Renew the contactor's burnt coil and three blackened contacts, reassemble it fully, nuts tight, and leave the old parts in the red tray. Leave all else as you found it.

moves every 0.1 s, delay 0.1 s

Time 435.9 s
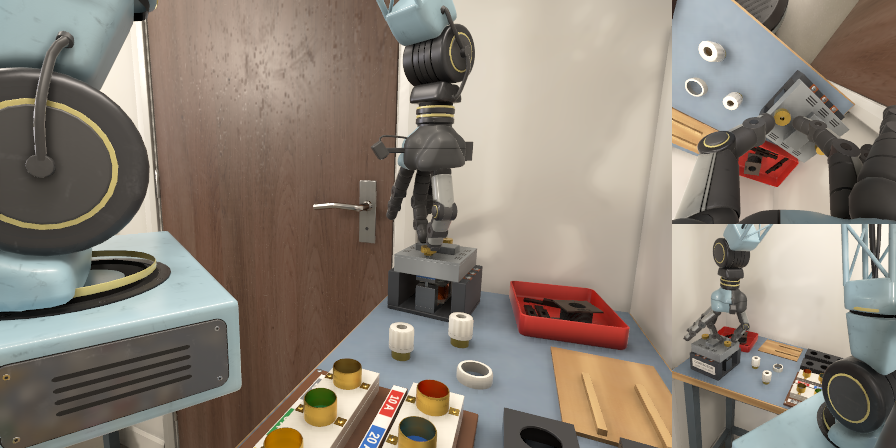C510 R537527405499600503465497593024t500475676i530625657m500522678r470620661e472378350

R500500500499457500500r500503497
R500500500499457500500
R500500500500457500500r500503497
R500501500500457501500r500503497
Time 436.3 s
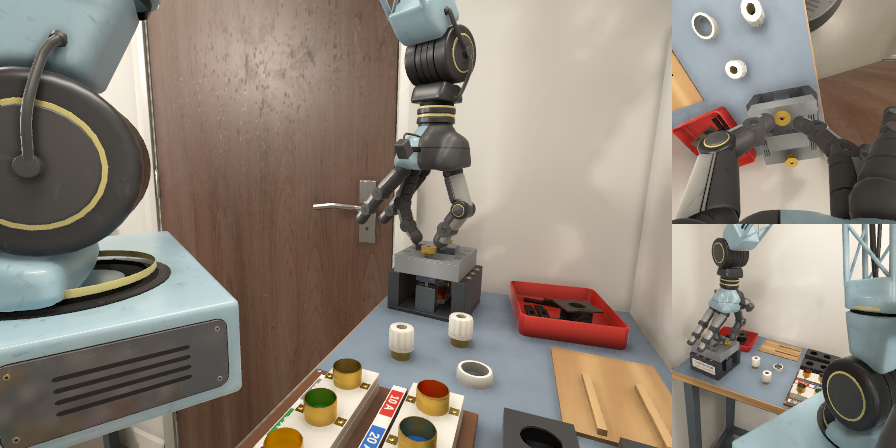C510 R537527405498600501420498560024t500475676i530625657m500522678r470618662e474379349

R500501500500457501500r500503497
R500502499500457500500t500504500m500497500r500507494
R500502499500457500500t500505500m500495500
R500502499500457500500t500505500
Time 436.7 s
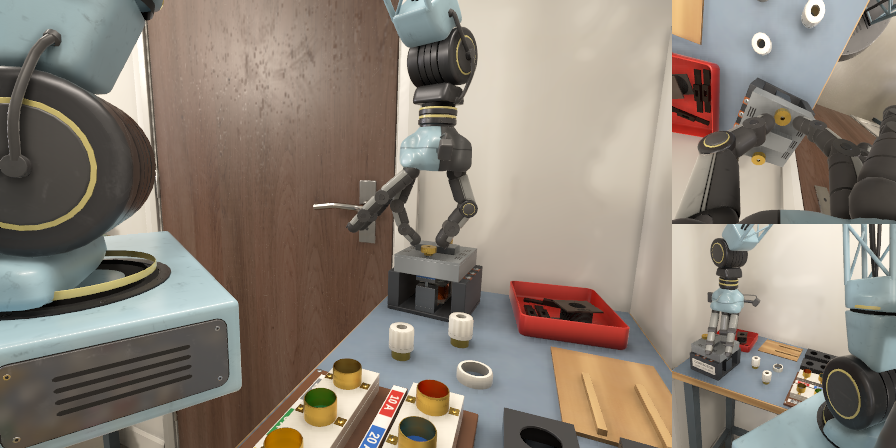C510 R537528405497600500400497500021t500477676i530625657m500521678r470619662e477379347

R500502500500457500500t500505500m500495500
R500502500500461500500t500505500m500495500
R499502500500470500500t500500499m500495500
R499502500500485500500t500502499m500498499e506502494
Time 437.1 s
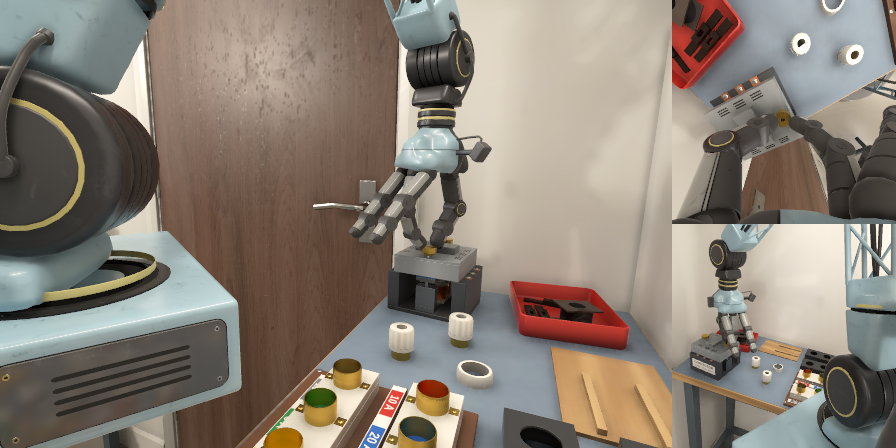C510 R538528405498600498418497443012t500481676i530625657m500516678r470623658e479380345

R499502500500504500500t500507498i500497503m500491497r500499500
R500502500500521500500t500509498i500493506m500490496r500496503
R499502501500534500500i500493506m500489496r500494505
R500503500500541500500t500507498i500492506m500489496r500496503
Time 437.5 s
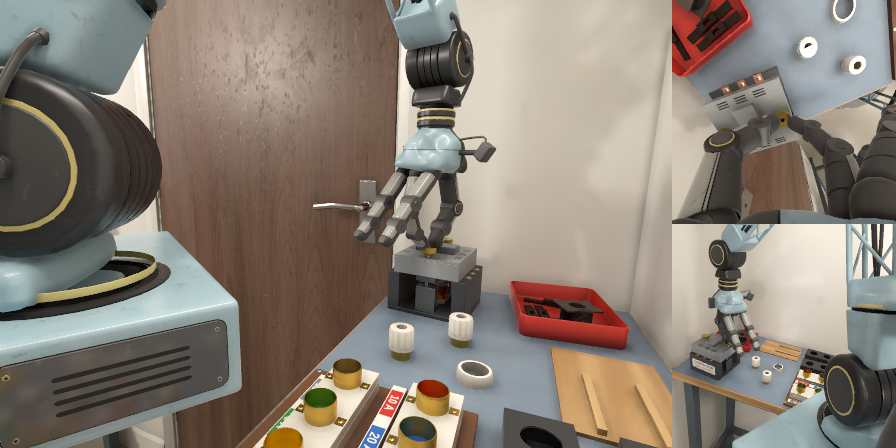C510 R537528405498600499412497453006t500484675i530620661m500513677r470617663e479380345

R500503500500543500500t500506497i500492506m500489495r500498502
R500503500500544500500t500505498i500492506m500488495r500498501
R500503500500544501500t500506497i500492505m500486494r500499501
R500503500500544501500t500507497i500492505m500485494r500497502
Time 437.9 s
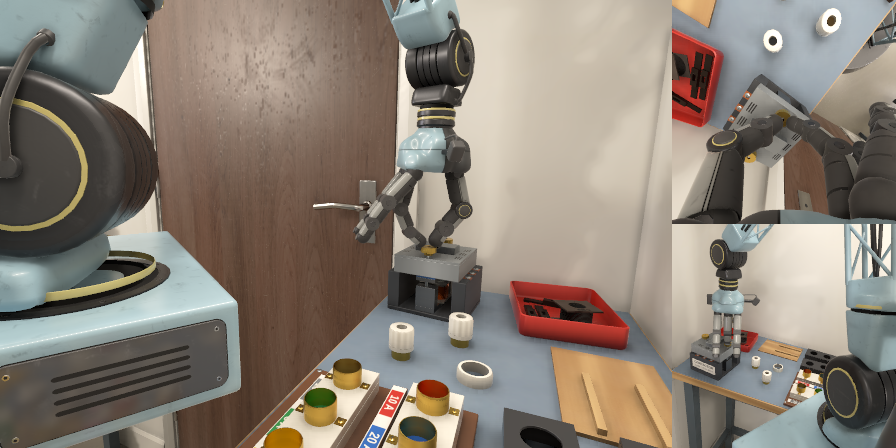C510 R537528405497600500402497521003t500486674i530610668m500513677r470612667e477379347

R500503500500544500500i500493504r500494504
R500503500500544500500i500492504r500495503
R500503500500544500500i500493504r500496503
R500503500500544500500i500493503r500496502
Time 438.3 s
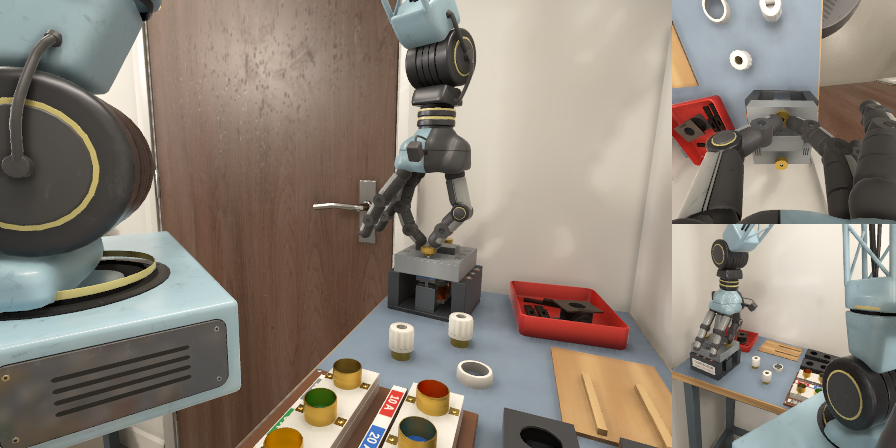C510 R537528405498600502434497575003t500486674i530601673m500513677r470607671e475379349

R500503500500544500500i500494503
R500503499500544500500t500508497r500499500
R500503499500544500500r500497501
R500503499500544500500r500496502
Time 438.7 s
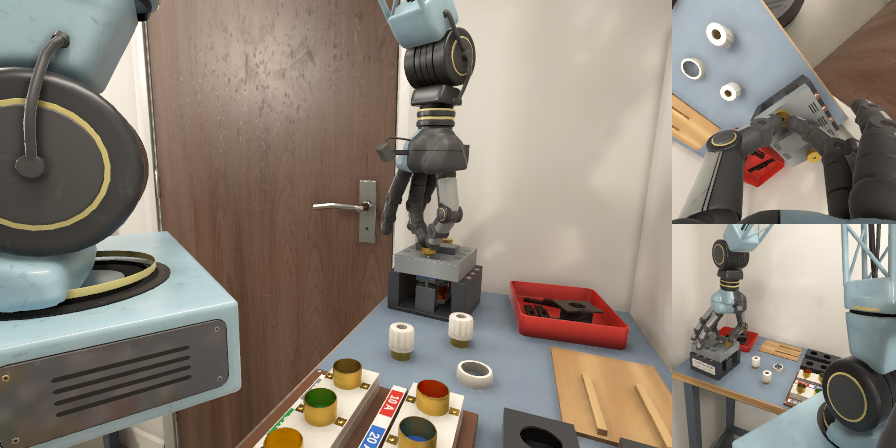C510 R538528406500600503491497600003t500486674i530595676m500513677r470604672e472379351

R500504499500544500500m500485493r500495503
R500504499500544500500r500495502
R499504499500544500500
R499504499500544500500
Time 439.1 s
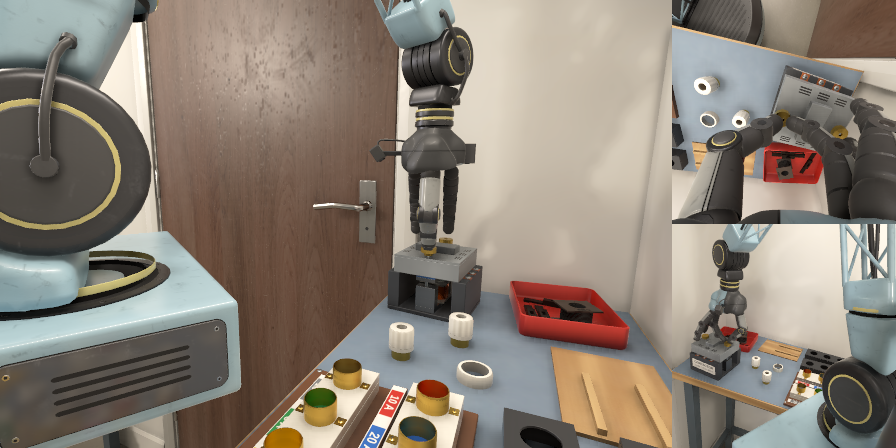C510 R538528406501600502545497589003t500486674i530595676m500513677r470598675e470378353

R499504499500544500500r500498501
R499504499500544500500
R499504499500544500500
R499504499500544500500
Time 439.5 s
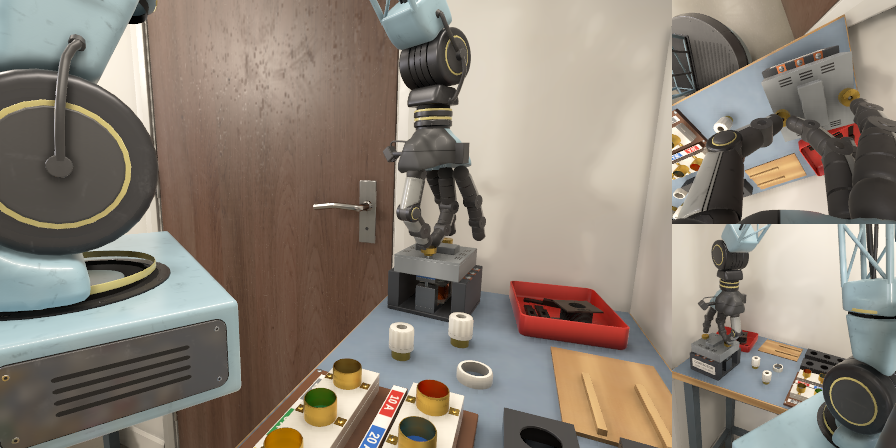C510 R538528405503600501589497545003t500487674i530595676m500513677r470595676e468378355

R499504499500544500500
R499504500500544500500
R499504500500544500500
R499504500500544500500
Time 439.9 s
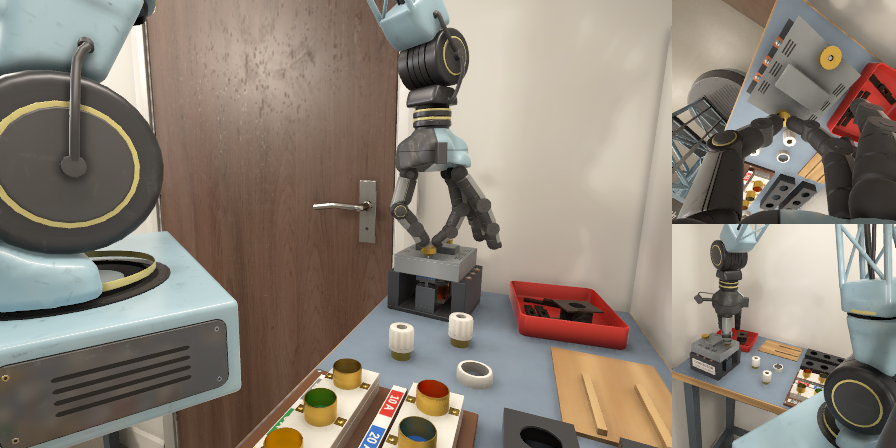C510 R538528405503600500599497484003t500487674i530595676m500513677r470595676e467379358

R499504500500544500500
R498504500500544500500
R498504500500544500500
R499504500500544500500
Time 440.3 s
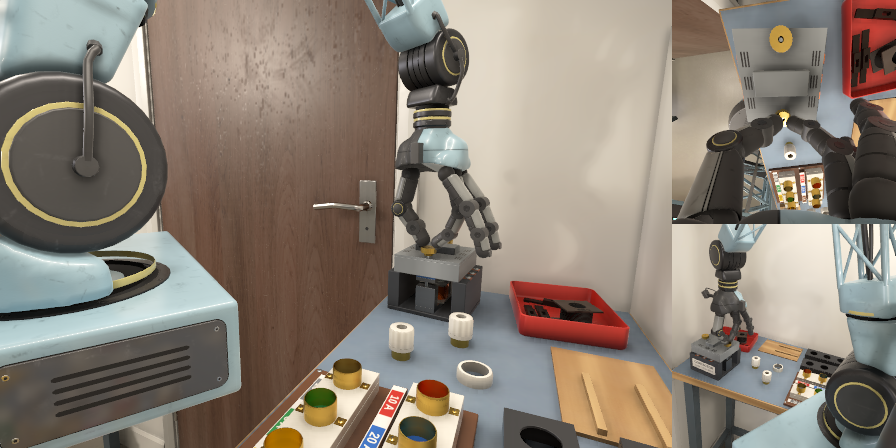C510 R538528405502600498570497428003t500487674i530595676m500513677r470595676e466379361

R499504500500544500500
R499504500500540500500t500506498i500502499m500486494r500502499
R499504500500532501500t500499499i500513493m500494497r500513493
R499504500500521501500t500492501i500521487m500505500r500521487
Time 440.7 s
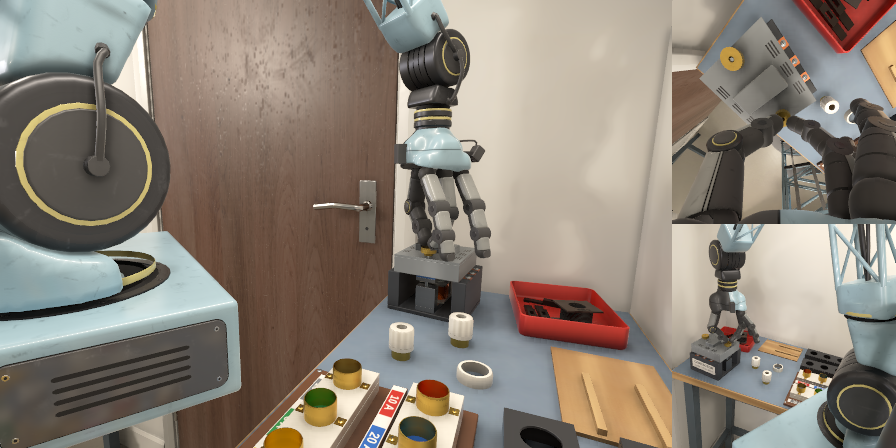C510 R538528405501600497518497402003t500487674i530596676m500513677r470596676e465379363

R499504501500511500500t500489502i500522486m500509501r500522486
Rt500487503i500516489m500511502r500516489
Rt500485504i500511492m500509502r500511492
Rt500484504i500506495m500503500r500506495
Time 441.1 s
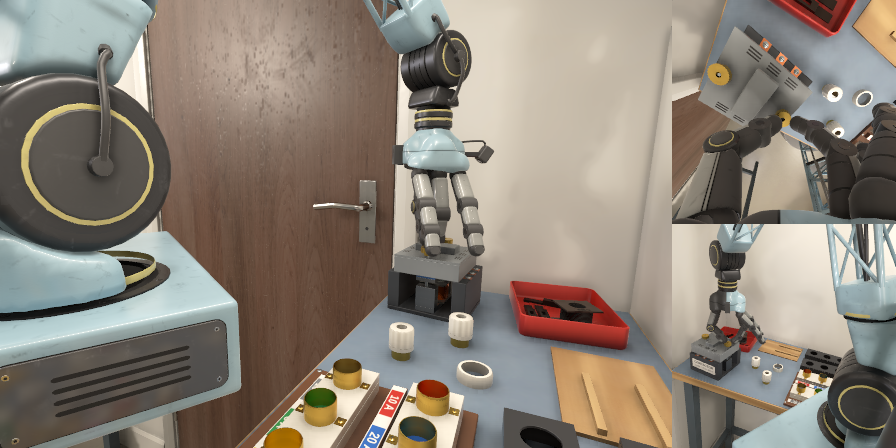C510 R538529405501600498504498400021t500479675i530621660m500523678r470621660e465379364

Rt500489502
Rt500499500m500499500
Rt500503499i500501499
R500500500500499500500t500504499
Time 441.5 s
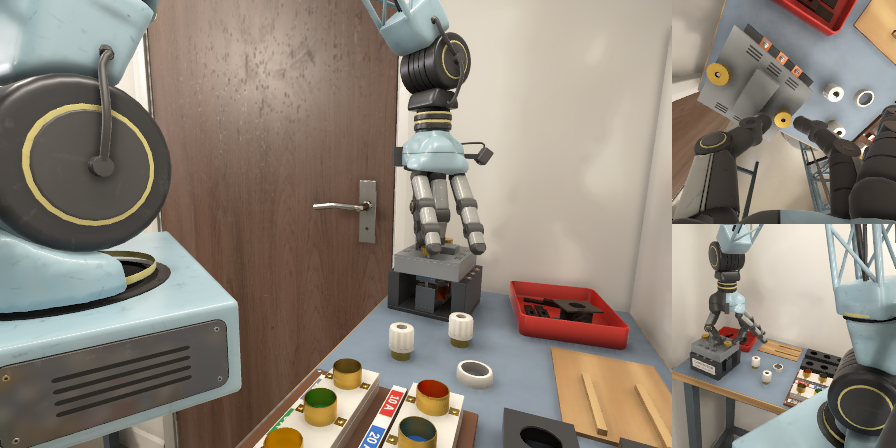C510 R538529405501600497504497400029t500471676i530624657m500523678r470624657e465380364

R500500499499492500500
R500499499499483500500t500502500
R500498500500472500500
R500498500500463500500
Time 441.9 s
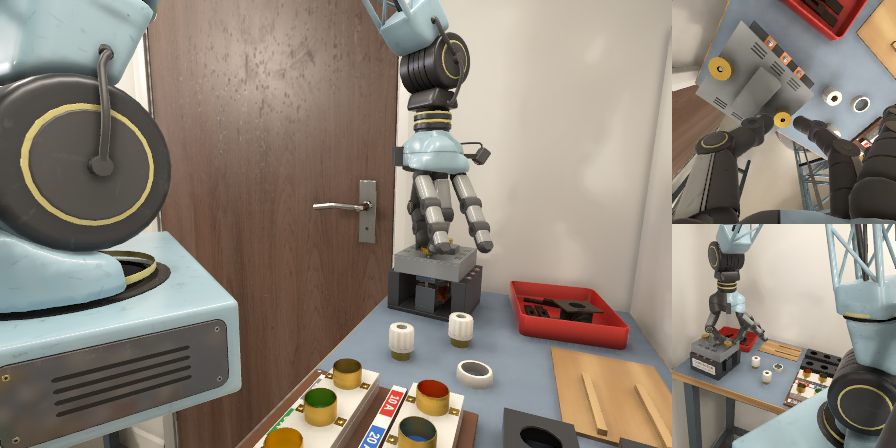C510 R538529405501600497528497404025t500474676i530625657m500523678r470624657e465379363

R500498500500458500500
R500498500500458500500
R500498500500458500500
R500498500500458501500
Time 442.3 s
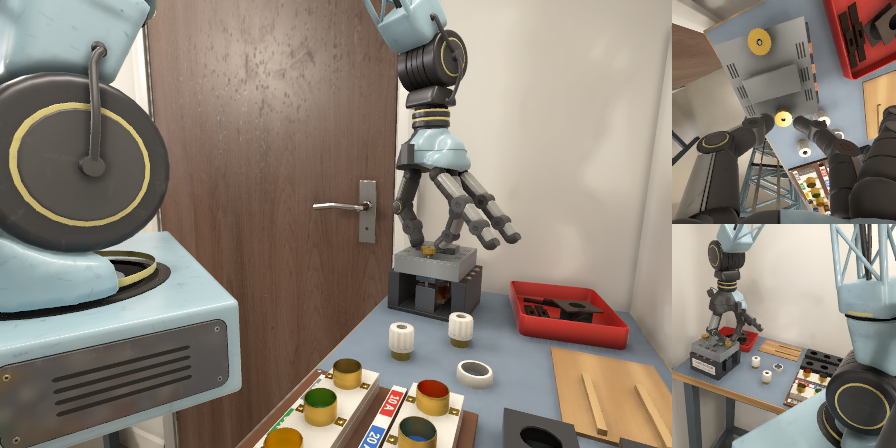C510 R538528405503600498574496433025t500475676i530625657m500523678r470624657e466379359

R500499500500458501500
R501499500500457500500
R500499500500457500500
R500500500500458500500
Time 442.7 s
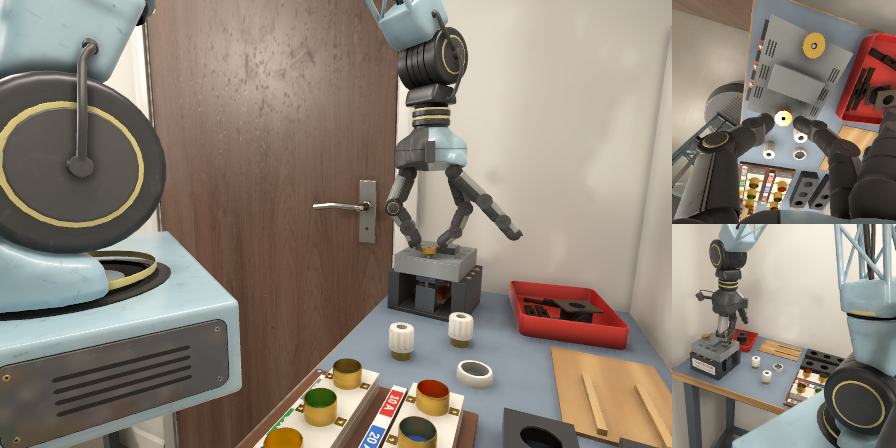C510 R538527405503600499599497490025t500475676i530625657m500523678r470624657e467378357

R500500500500459500500
R500500500500460500500
R500500500500460500500
R500500500500460501500
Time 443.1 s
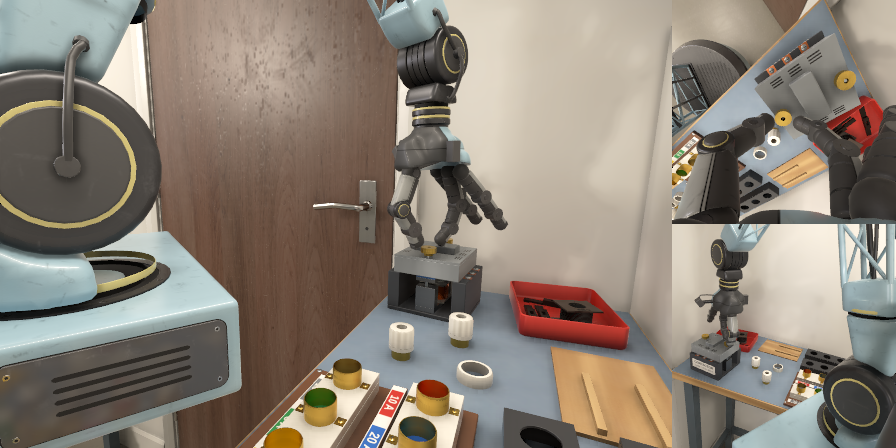C510 R538527405503600501587497549025t500475676i530625657m500523678r470624657e468378354

R500500500500460501500
R500500500500460500500
R500500500500459500500
R499500500500458500500
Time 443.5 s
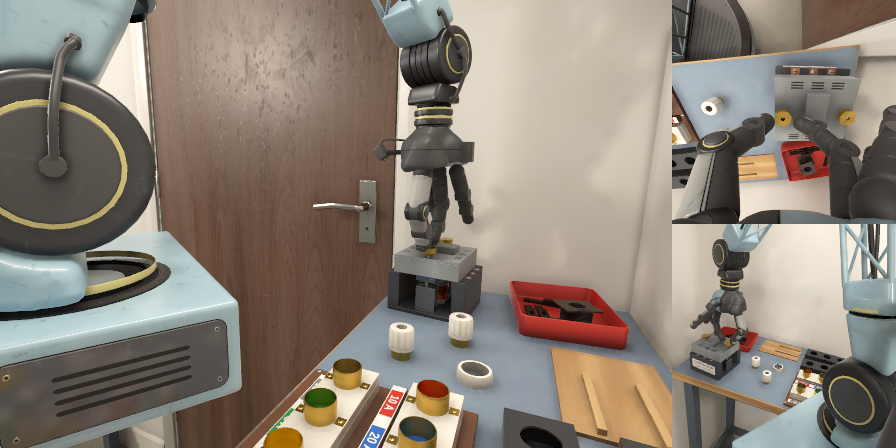C510 R538527405501600503536497593025t500475676i530625657m500523678r470624657e470378352

R500500500500458500500
R500500499500458500500
R500500499500458500500
R500500500500458500500
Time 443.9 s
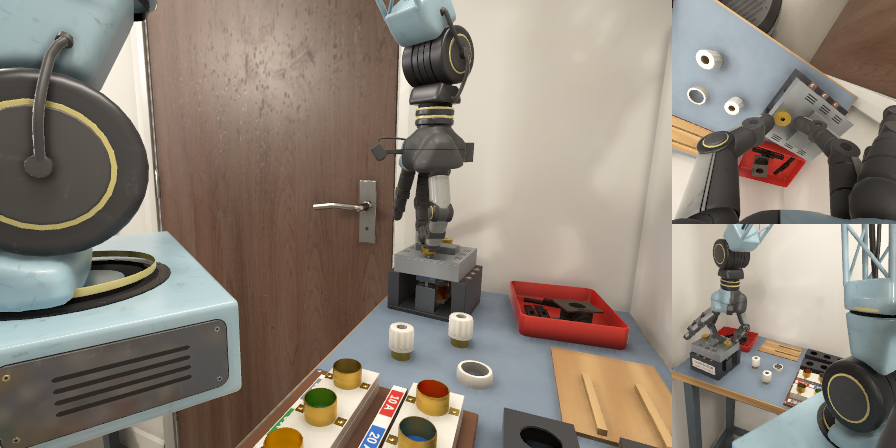C510 R537527405500600503482497598025t500475676i530625657m500523678r470624657e472378350

R500500500500458501500
R500500500500458501500
R500500499500458500500
R500500500500457500500
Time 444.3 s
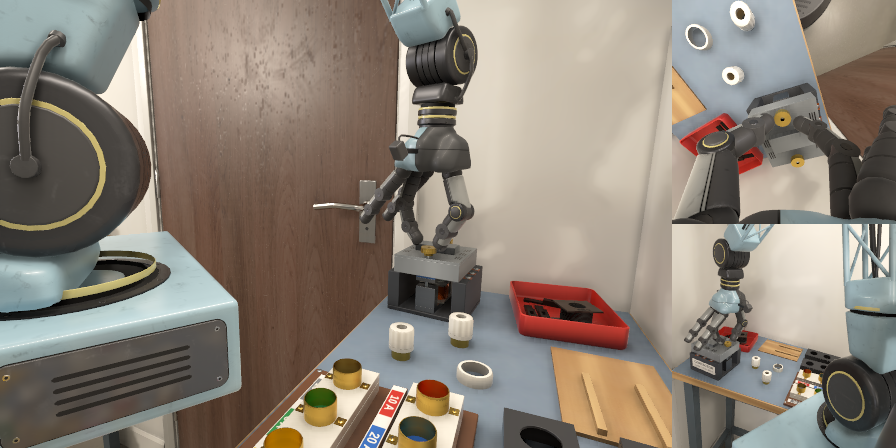C510 R537527405497600502427496569025t500475676i530625657m500523678r470624657e475379348

R500500500500457500500
R500501500500458500500
R500502499500458500500
R500502499500458500500
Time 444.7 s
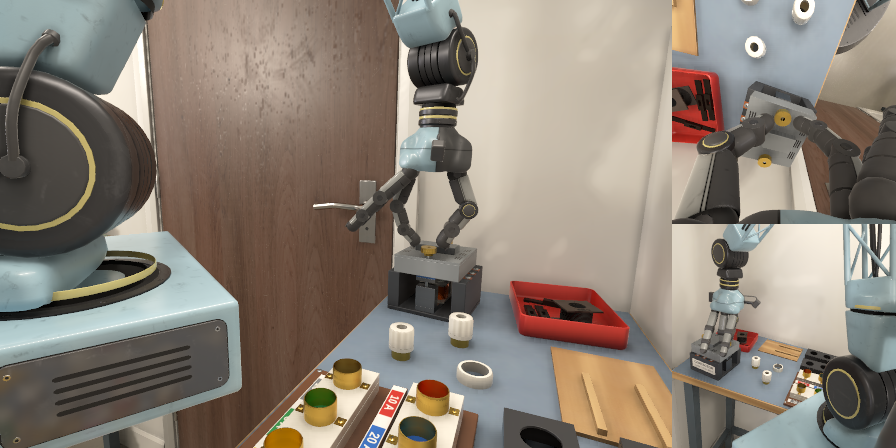C510 R537528405497600501401497512025t500475676i530625657m500523678r470624657e478380347

R500502500500458500500
R500502500500458500500m500499500
R500502500500464500500t500504500m500496500
R500502500500472500500t500505500m500495500
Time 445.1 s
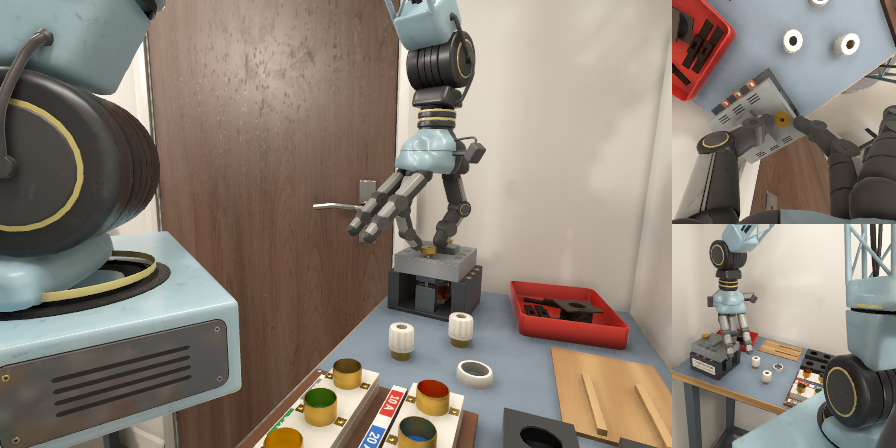C510 R537529405497600498415497447023t500475676i530625657m500522678r470624657e480380345

R500501500500483500500t500505500m500495500
R500500499500493500500t500499500m500495500
Rt500502499m500498499
Rt500506498i500497503m500492497r500497502
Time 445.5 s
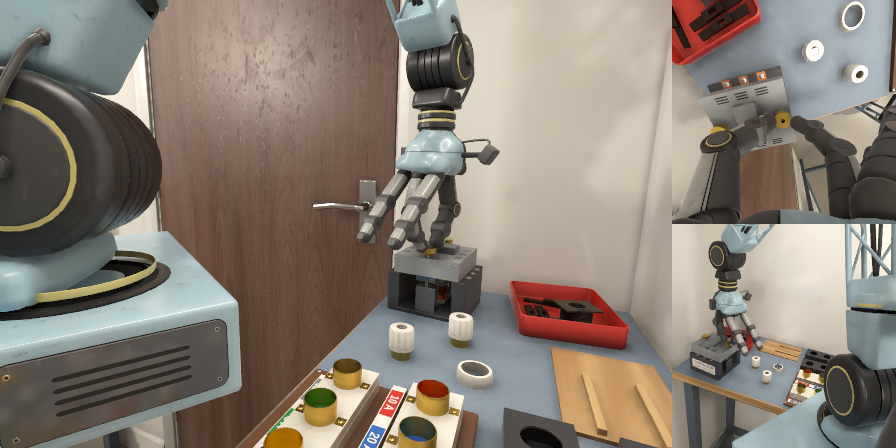C510 R537529405497600498425497434018t500477676i530625657m500518679r470624657e481380344

Ri500494505m500493497r500494505
R500501500500506500500i500494505r500493506
R499501500500514500500r500494505
R499501500500525500500i500495504r500494505
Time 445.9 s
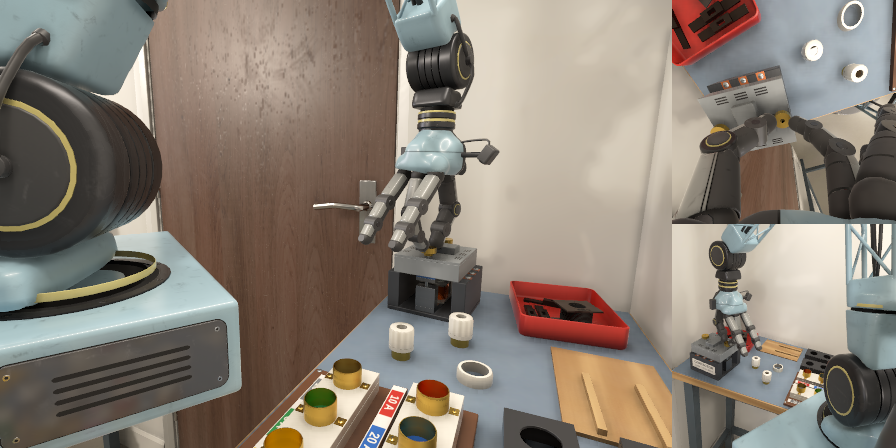C510 R537529405497600498419497441015t500478676i530619662m500516677r470618663e481380344

R500501500500536500500i500495504
R500501500500541500500t500506498i500495504m500496499r500497502
R500501500500543500500
R499501500500543500500
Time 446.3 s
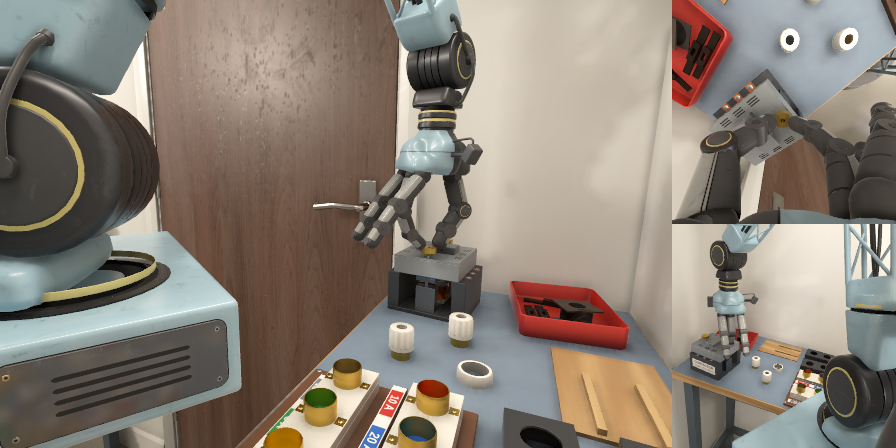C510 R537529405497600500400497494014t500479675i530614666m500516677r470613666e478380346

R500502500500543500500
R500502500500543500500
R500501500500543500500
R500501500500543500500
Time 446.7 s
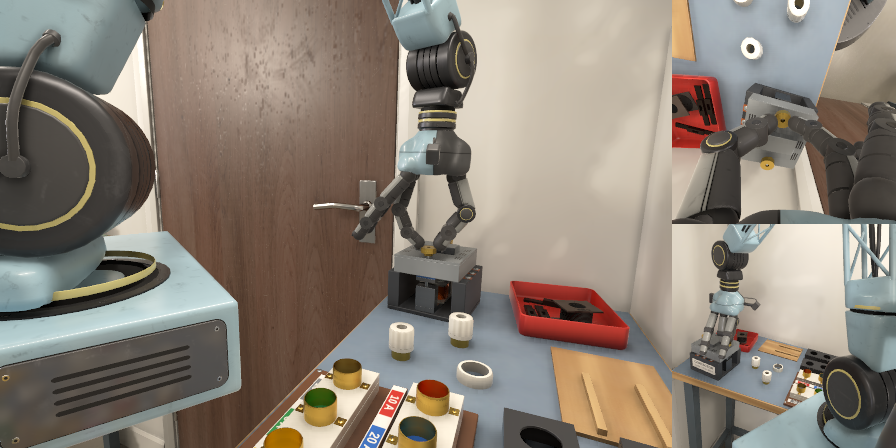C510 R537529405498600502416497554013t500480675i530613666m500516677r470613666e476379349

R500502500500543500500
R500502500500544500500
R500502500500544500500
R500502500500543500500
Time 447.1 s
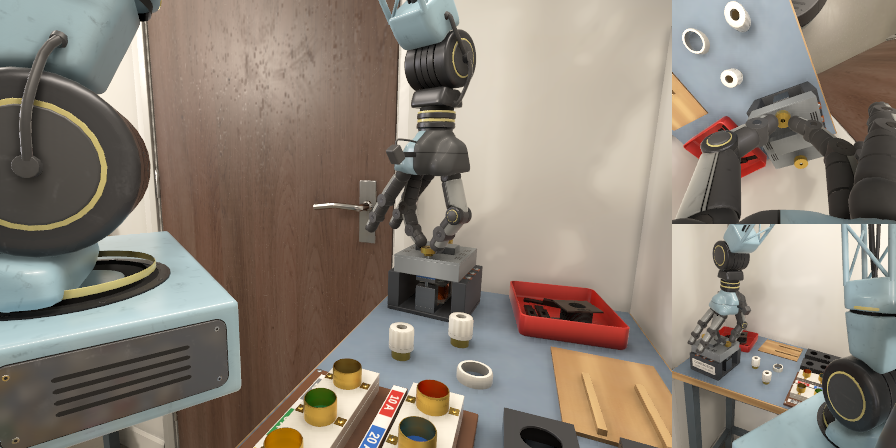C510 R537529405499600503465497594013t500480675i530613666m500516677r470613666e473379351

R500502500500543500500
R500502500501543500500
R500502500501543500500
R500502500500543500500
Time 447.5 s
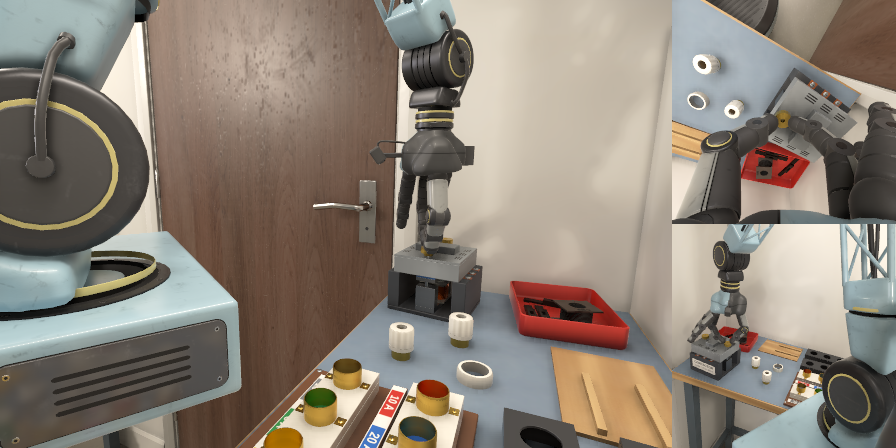C510 R538529405501600503519496598013t500480675i530613666m500516677r470613666e471378352

R500502500500543500500
R500502500500543500500
R500502499500543500500
R500502499500543500500
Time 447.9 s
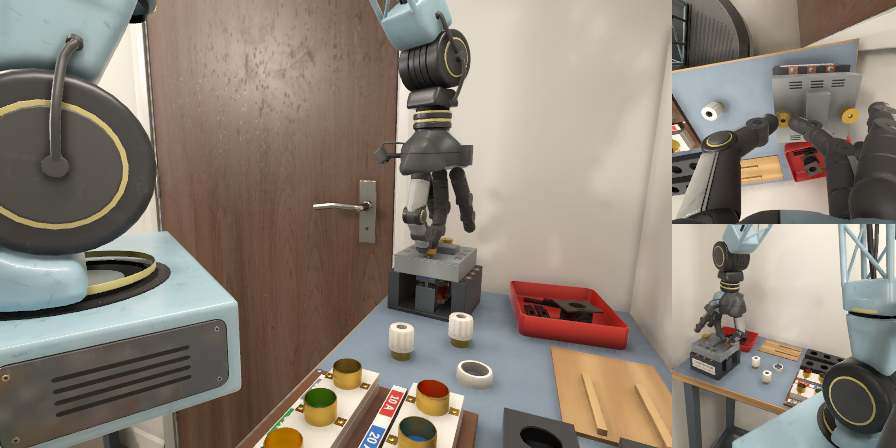C510 R538529405503600502573497568012t500481675i530613666m500516677r470613666e469378355

R500502499500543500500
R500502499500543500500
R500502500500544500500t500502499i500501499m500494498r500499501
R500502499500544500500
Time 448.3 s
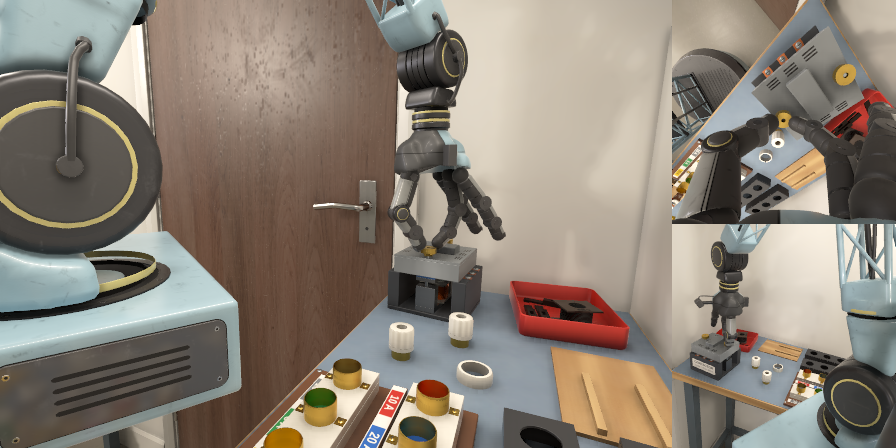C510 R538529405503600501599497511013t500481675i530613666m500516677r470613666e467378357

R500502499500543500500
R500502499500543500500i500499501
R499503499500543501500
R499503499500543501500
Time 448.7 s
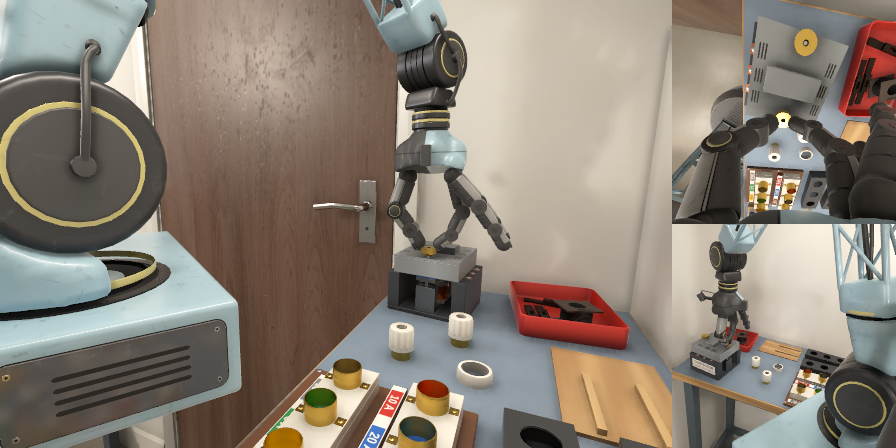C510 R538529405503600499586497450012t500480675i530614666m500515677r470612667e466379360

R499503499500543500500i500500499
R499503500499543500500
R499503500499543500500t500504499i500500499m500493498r500499500
R499503500500538500500t500503500i500502499m500495499r500501499
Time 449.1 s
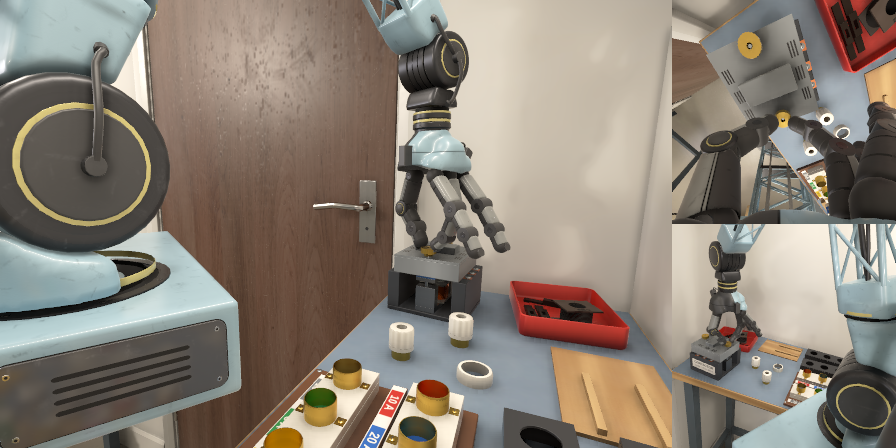C510 R538529405501600497533497406012t500481675i530613666m500515677r470612667e465379363

R499502499500529500500t500499500i500506496m500501500r500507495
R499503500500518501500t500496501i500509493m500506501r500512491
R499503500t500495501i500510492m500507501r500511491
Rt500495501i500507494m500508502
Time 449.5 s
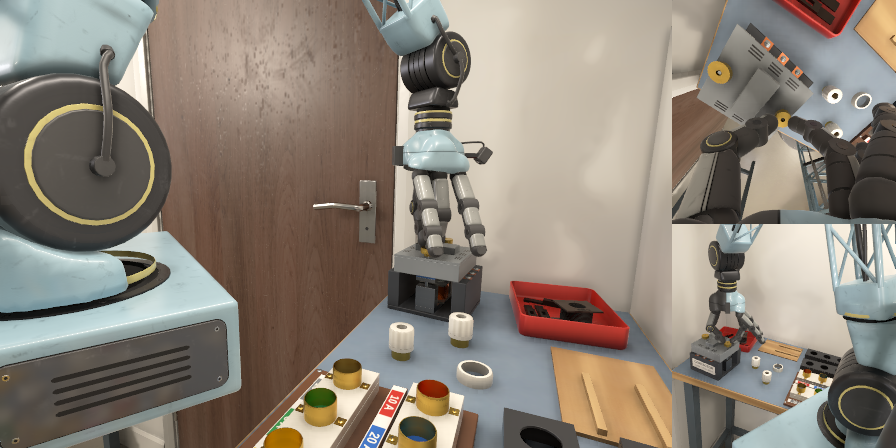C510 R538529405500600497504497400017t500478675i530621660m500519677r470621660e465380365

Rt500495501m500507502
Rm500502501
hold
Rt500501500
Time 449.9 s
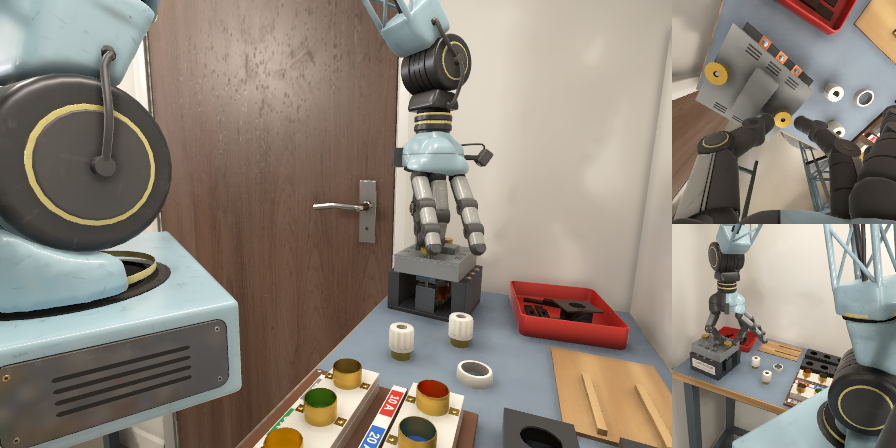C510 R537529405500600497505497400027t500474676i530625657m500524679r470624657e465380365

R501499500500495499500t500501500
R501499500500486499500
R501499500500475500500m500499500
R501498500500465500500
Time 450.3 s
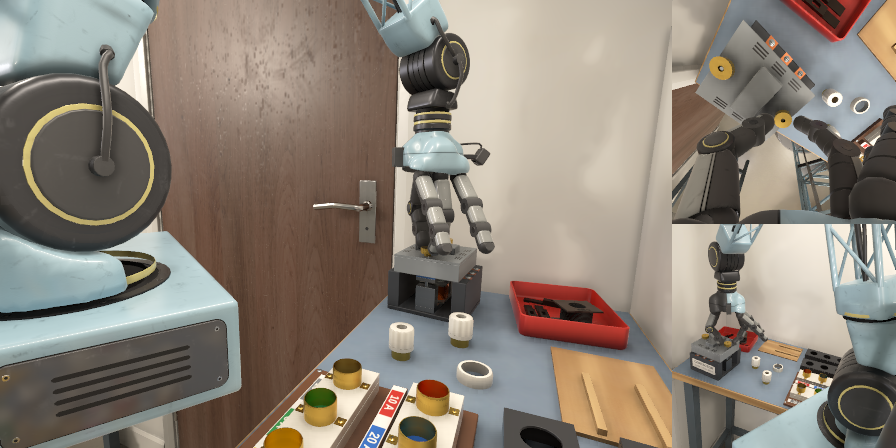C510 R538529405501600497524497403025t500475676i530625657m500523678r470624657e465380364

R501498500500459500500
R500498499500458500500
R500498500500458500500
R500498500500458500500
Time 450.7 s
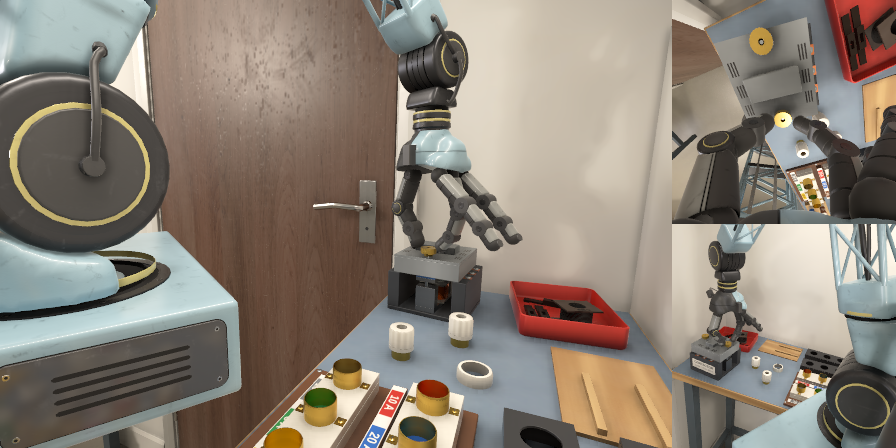C510 R538528405503600498581496442025t500475676i530625657m500522678r470625657e466379360

R500498500500458500500
R500498500500458500500
R500499500500458501500
R500500500500458501500
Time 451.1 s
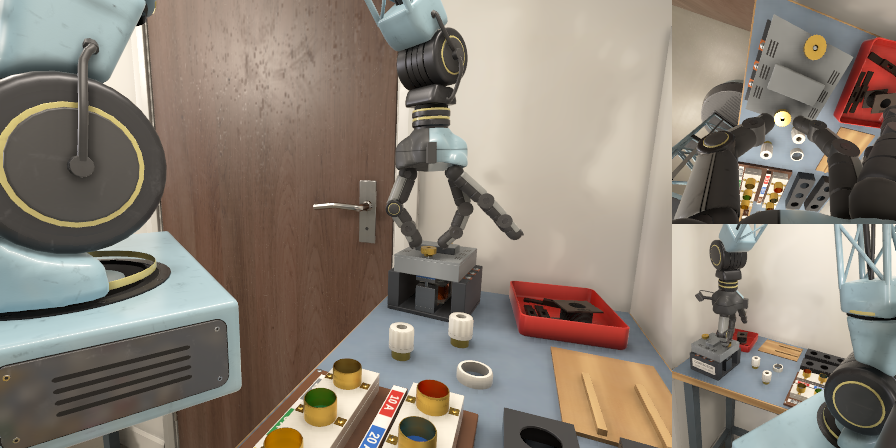C510 R538528405503600500600497501024t500475676i530625657m500522678r470625657e467378357

R500500500500458500500
R500499500500459500500
R500499500500460500500
R500500500500460500500
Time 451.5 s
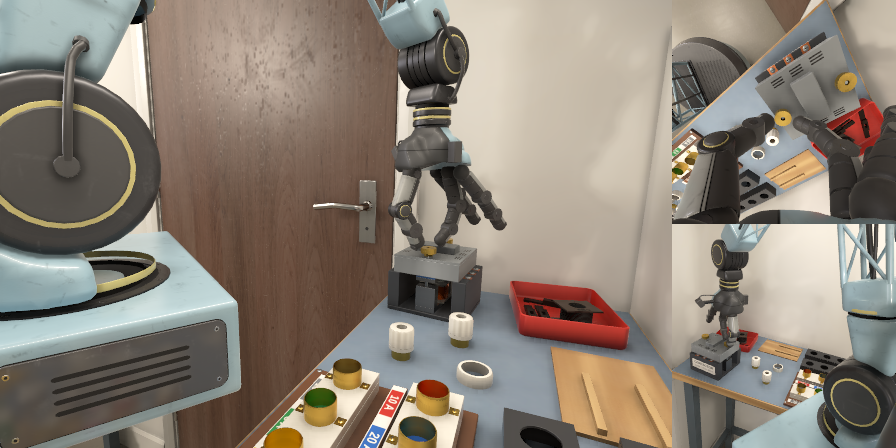C510 R538528405503600502581497558024t500475676i530625657m500522678r470625657e468378355

R499500500500459501500
R499500500500458501500
R500500500500458500500
R500500500500458500500
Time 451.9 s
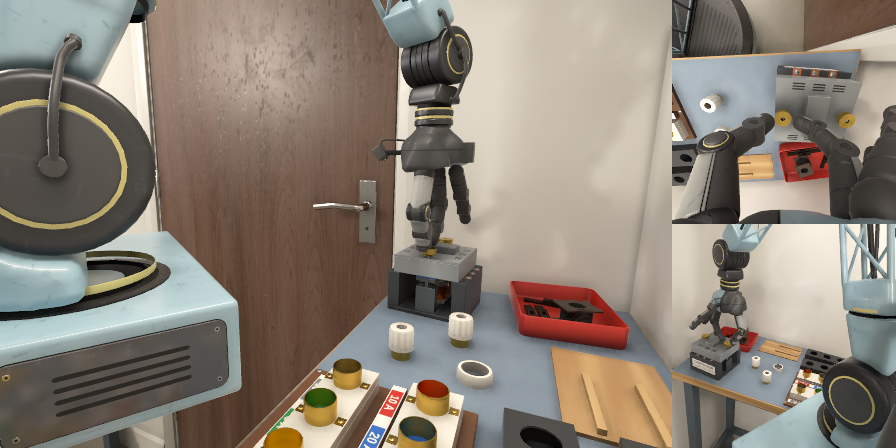C510 R538528405501600503532497595024t500475676i530625657m500522678r470625657e470378353

R500499500500458500500
R501500500500458500500
R500500499500458500500
R500500499500458501500
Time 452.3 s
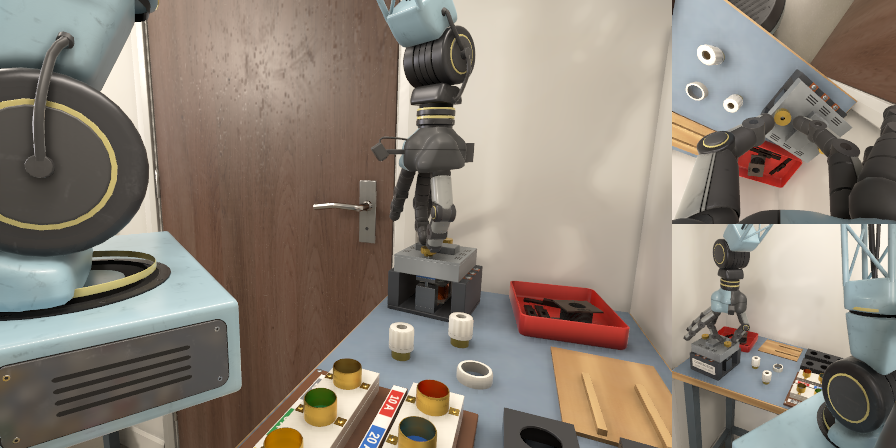C510 R538527405499600503470497595024t500475676i530625657m500522678r470625657e472378351

R500500500500458501500
R500500500500458500500
R500500500500458500500
R500500500500457500500
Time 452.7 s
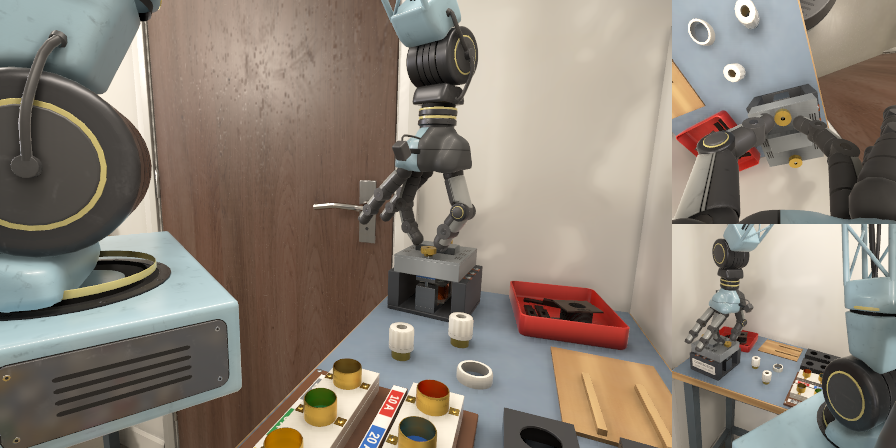C510 R537527405497600501419497559024t500475676i530625657m500522678r470625657e475379349

R500501500500457500500
R500501499500458500500
R500501499500458500500
R500501500500458500500
